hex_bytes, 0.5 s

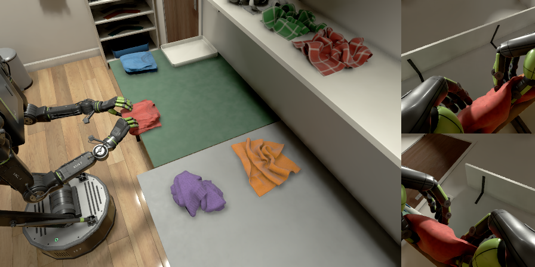R -340 982 916, 50 47 73, 27 -88 39, 5, tips 17 32 126, 26 52 126, 6 52 127, -13 48 122, -28 49 109. L -376 984 989, 87 48 -9, -48 88 4, 44, tips 15 -17 124, 21 -76 125, 4 -76 125, -12 -77 121, -27 -79 109. Base. Camera 1803, 0 76 65, 100 0 0

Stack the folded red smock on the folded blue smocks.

800800800800800800FFF8008008008008008008008008008008008008008008007FC7FE80F800800800A2F8027C88018008328007FF83F7FF7FF8418017FF841801800800800
